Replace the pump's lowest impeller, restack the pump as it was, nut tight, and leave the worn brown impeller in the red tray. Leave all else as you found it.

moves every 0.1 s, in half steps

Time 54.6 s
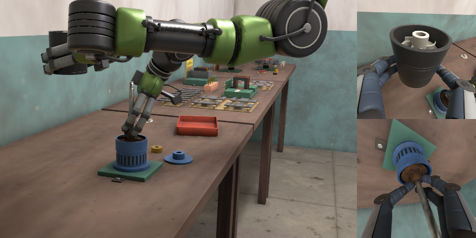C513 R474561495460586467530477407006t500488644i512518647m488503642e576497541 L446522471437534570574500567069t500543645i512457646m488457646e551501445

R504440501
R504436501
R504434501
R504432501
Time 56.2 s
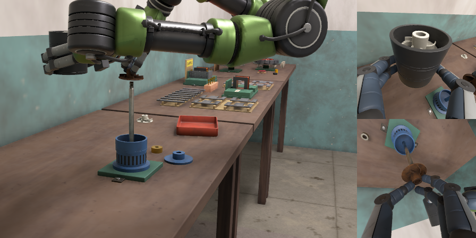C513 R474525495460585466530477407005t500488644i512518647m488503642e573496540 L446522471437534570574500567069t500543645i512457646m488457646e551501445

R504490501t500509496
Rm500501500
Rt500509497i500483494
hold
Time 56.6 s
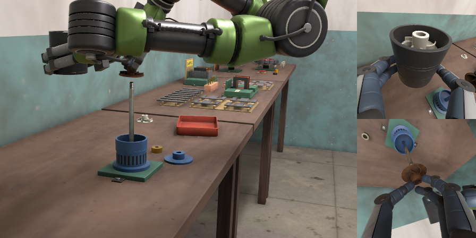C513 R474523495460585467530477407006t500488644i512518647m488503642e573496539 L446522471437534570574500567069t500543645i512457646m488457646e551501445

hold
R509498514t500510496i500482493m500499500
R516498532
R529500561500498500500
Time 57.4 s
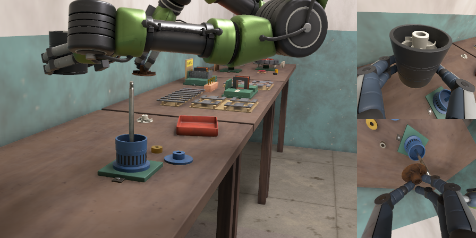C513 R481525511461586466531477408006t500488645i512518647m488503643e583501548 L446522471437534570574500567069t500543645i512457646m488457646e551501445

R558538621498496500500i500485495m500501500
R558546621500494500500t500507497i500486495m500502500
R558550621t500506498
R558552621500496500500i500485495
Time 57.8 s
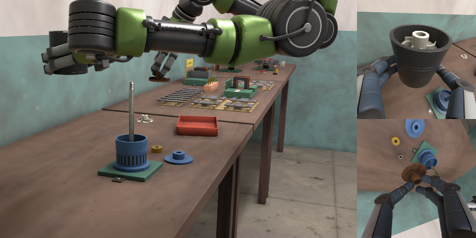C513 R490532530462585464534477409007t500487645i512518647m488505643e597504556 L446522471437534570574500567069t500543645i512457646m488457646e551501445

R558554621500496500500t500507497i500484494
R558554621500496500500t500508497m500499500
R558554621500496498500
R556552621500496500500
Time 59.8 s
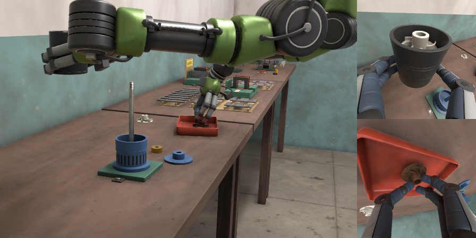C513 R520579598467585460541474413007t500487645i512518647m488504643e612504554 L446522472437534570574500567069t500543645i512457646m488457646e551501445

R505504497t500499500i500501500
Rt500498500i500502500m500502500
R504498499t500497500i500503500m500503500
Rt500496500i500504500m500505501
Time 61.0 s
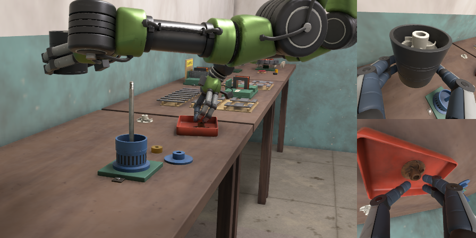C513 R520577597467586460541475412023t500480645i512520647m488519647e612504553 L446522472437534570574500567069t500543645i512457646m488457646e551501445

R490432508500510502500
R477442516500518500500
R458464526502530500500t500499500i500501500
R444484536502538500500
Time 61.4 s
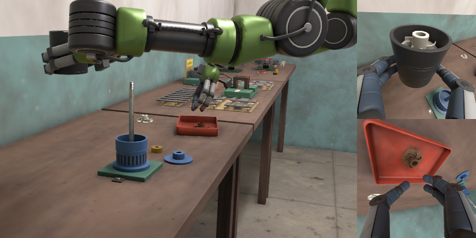C513 R517567599464586463534475409027t500477646i512521647m488522647e612504554 L446522471437534570574500567069t500543645i512457646m488457646e551501445

R437498543502546500500
R432504548502548500500
R430506547502550502500
R430506547502550502500
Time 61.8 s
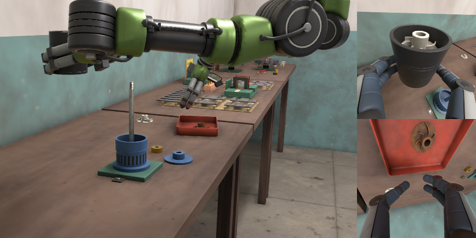C513 R506568607456586474511476404028t500477646i512522647m488522647e605504559 L446522472437534570574500567069t500543645i512457646m488457646e551501445

R428508547502552502500
R430508547502552500500
R428508547502552500500
R428506547502550500500
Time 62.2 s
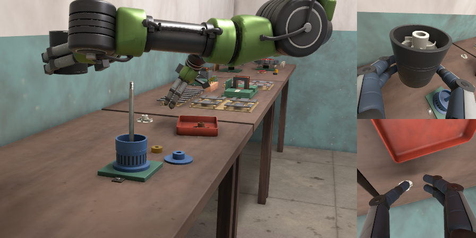C513 R495569614450586487484476404028t500477646i512522647m488522647e595503564 L446522472437534570574500567069t500543645i512457646m488457646e551501445

R430506545502550500500
R435506542502546500500
R449504533502538500500
R465502524502526500500
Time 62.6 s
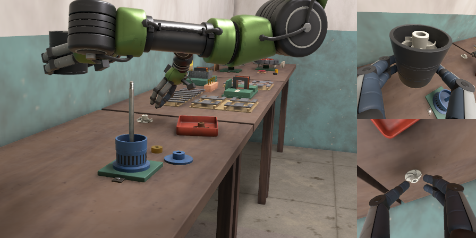C513 R484571621448586501461477411028t500477646i512522647m488522647e583501569 L446522472437534570574500567069t500543645i512457646m488457646e551501445

R481500515502516500500
hold
R497498504
hold
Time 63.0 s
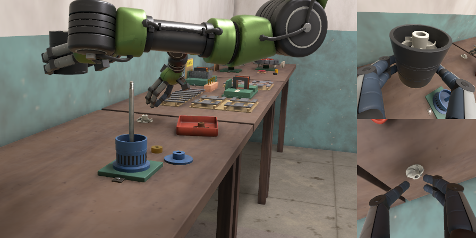C513 R481571623449586505455478414028t500477646i512522647m488522647e579500570 L446522472437534570574500567069t500543645i512457646m488457646e551501445

hold
hold
hold
R496504501
R487510504
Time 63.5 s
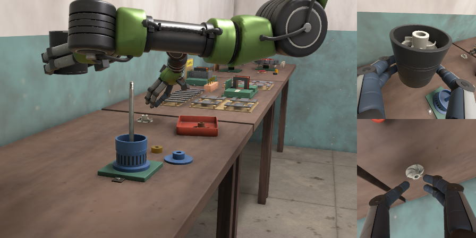C513 R481571623449586505455478414028t500477646i512522647m488522647e579499571 L446522472437534570574500567069t500543645i512457646m488457646e551501445

R474518507
R466526510
R461530511
R466534510
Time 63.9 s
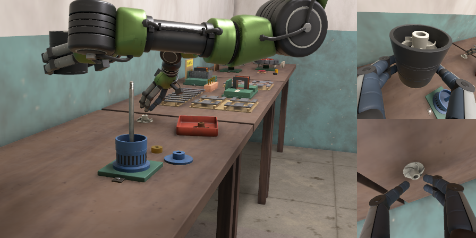C513 R476575625449586505454478414028t500477646i512522647m488522647e572497573 L446522472437534570574500567069t500543645i512457646m488457646e551501445

R476532508
R487530504
R496524501
R500516500
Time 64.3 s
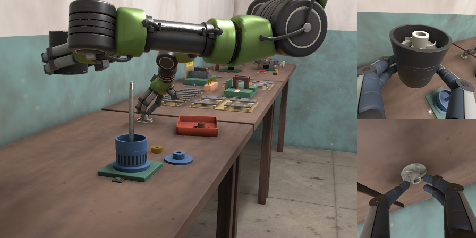C513 R473580625449586505455478414028t500477646i512522647m488522647e567494576 L446522472437534570574500567069t500543645i512457646m488457646e551501445

R502508500
R502504500
hold
Rt500504500i500495500m500496500
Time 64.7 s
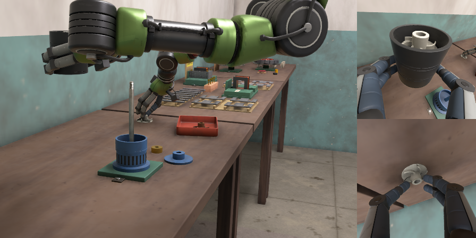C513 R473581626448586505455478414027t500478645i512522647m488522647e566493576 L446522471437534570574500567069t500543645i512457646m488457646e551501445

Rt500504500m500495500
R502504498t500504500i500495500
Rt500504500i500500499m500495500
Rt500504500m500495500
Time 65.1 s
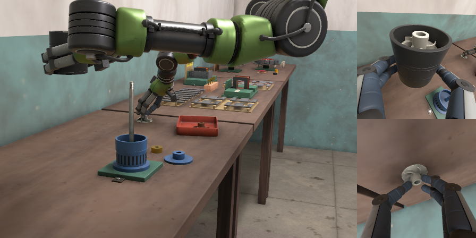C513 R472581626448586505455478414018t500483645i512518647m488517647e565493576 L446522471437534570574500567069t500543645i512457646m488457646e551501445

Rt500503501i500501500m500495500
Rt500503499i500494499m500497499
R504500501t500508496i500488497m500494497
Rt500512493i500485495m500491495
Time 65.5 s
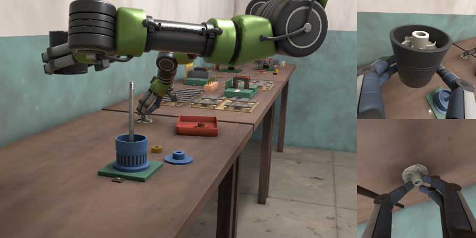C513 R473581625449586505455478414010t500487644i512518646m488511645e565493576 L446522472437534570574500567069t500543645i512457646m488457646e551501445

Rt500507497i500490497m500496498
Rt500503499i500492498m500501500
Rt500502500m500503502
R502500500
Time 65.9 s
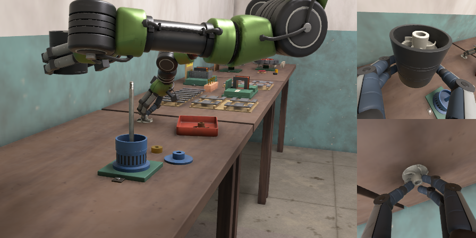C513 R473582626449586505455478414009t500487644i512518647m488509644e566493576 L446522472437534570574500567069t500543645i512457646m488457646e551501445

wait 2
Rt500505499m500499500
Rt500506497i500490497m500498499
R502498498t500509496i500488496m500496498
R502490498t500510496i500487496m500495498
R502476498t500508497i500488496m500498499
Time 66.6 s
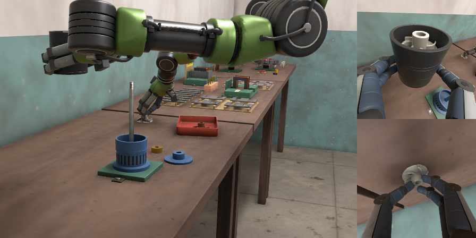C513 R473582626449586505455478414008t500488644i512518647m488507644e566493576 L446522472437534570574500567069t500543645i512457646m488457646e551501445

R502452500t500502500i500491498m500503502
R502428500m500504502
R502412500
R502408500t500505498m500501500
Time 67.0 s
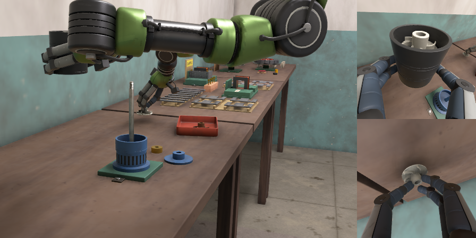C513 R473574626449586505454478414009t500487645i512518647m488509645e569495574 L446522472437534570574500567069t500543645i512457646m488457646e551501445

R502424500
R502442500t500507497i500490496m500498499
Rt500505498i500491497m500499500
R502482500
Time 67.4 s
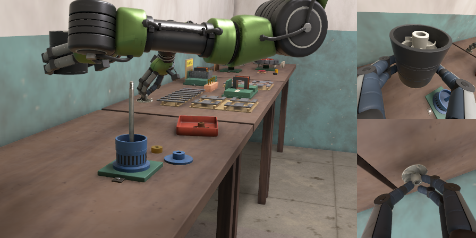C513 R473562626449586505455478414009t500487644i512518647m488508644e572497573 L446522472437534570574500567069t500543645i512457646m488457646e551501445

hold
hold
hold
hold
R503494486500498502500
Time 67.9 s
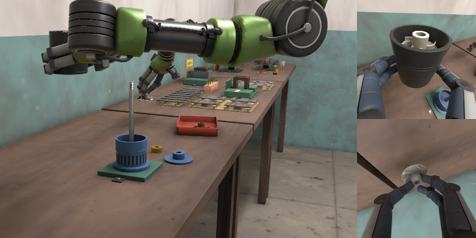C513 R473562626449586505455478414009t500487644i512518647m488508645e572497573 L446522472437534570574500567069t500543645i512457646m488457646e551501445

R502488470500496502500
R504476440500490500500
R503466411500486500500
R506458387498482500500
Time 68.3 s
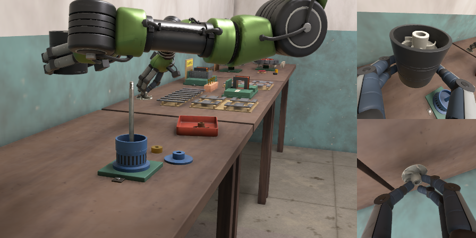C513 R473559618448586503458478412009t500487644i512518647m488508645e575498570 L446522472437534570574500567069t500543645i512457646m488457646e551501445

R504454374498480500500
R505452369498480500500i500489497
R504452366498478500500t500507498i500488496m500498499
R504450366498478502500t500508497i500487495m500497499
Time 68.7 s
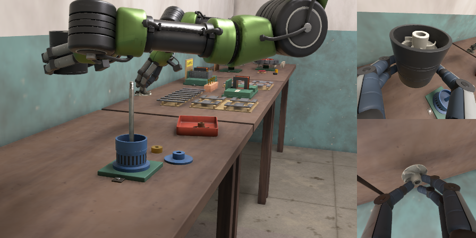C513 R473552598448586497467477408009t500487644i512517647m488508645e581501564 L446522471437534570574500567069t500543645i512457646m488457646e551501445

R504450366498478502500t500510496i500486494m500496498
R504450366498478502500t500511496i500485494m500496499
R506452367498478500500i500484494m500497499
R504450366500478500500t500511496
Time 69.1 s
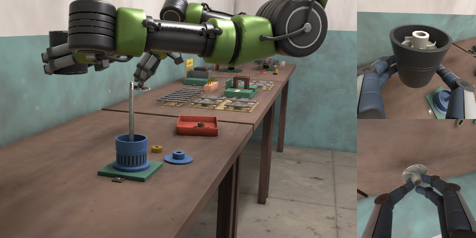C513 R473545579449585491477477405006t500488644i512518647m488504643e584502560 L446522471437534570574500567069t500543645i512457646m488457646e551501445

R504450366500478500500t500510496
R504450364498478502500t500507497i500485494m500501500
R504450364498478502500t500505498i500487495m500503501
R506452365498478502500t500503499i500488496m500504502
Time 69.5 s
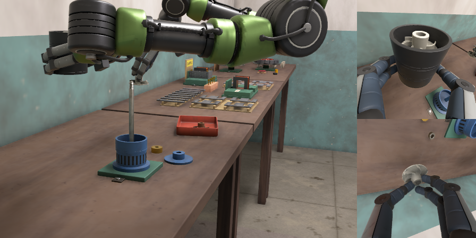C513 R473537555450585485490477403006t500488644i512518647m488504643e584502556 L446522471437534570574500567069t500543645i512457646m488457646e551501445

R506452367498478500500t500501500i500491497m500506502
R503452368498478500500t500503499
R503452368498476500500t500504499m500502501
R505458371498476500500
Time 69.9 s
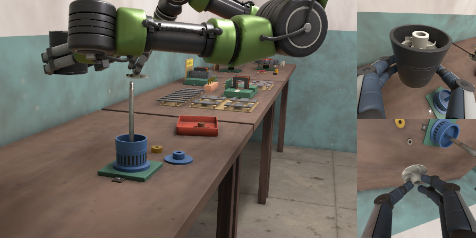C513 R474530537452585480500476403010t500486645i512517647m488509645e581501551 L446522471437534570574500567069t500543645i512457646m488457646e551501445

R504462373498474502500t500505498
R506468375498472502500
R505474379498472502500
R505478383498472500500t500504499
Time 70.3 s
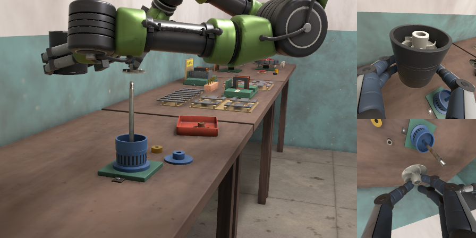C513 R474524514455585472515476404010t500486645i512517647m488509645e577499546 L446522471437534570574500567069t500543645i512457646m488457646e551501445

R503484389498472500500
R504496407498476500500
R503506431498482500500
R504516460
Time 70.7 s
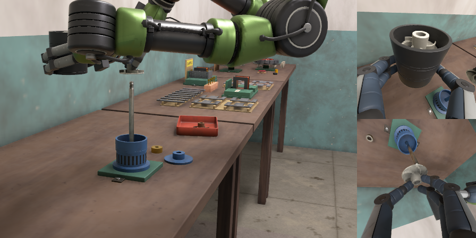C513 R474523499459585466526475407010t500486645i512517647m488509645e574497541 L446522471437534570574500567069t500543645i512457646m488457646e551501445

R504518480i500493498m500501500
hold
R504506499500498502500
R504502501
